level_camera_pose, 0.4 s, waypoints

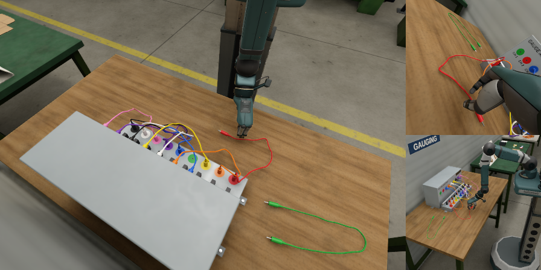R 134 594 408, -6 100 0, -4 0 -100, 10, tips 15 29 124, 15 64 125, 7 44 73. Camera 1447, -1 83 55, 100 1 0
R534649352494600500496500400010t500500500i500500500m500500500

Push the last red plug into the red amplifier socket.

R520645352484599500500499400012t500499500i500501499m500500501
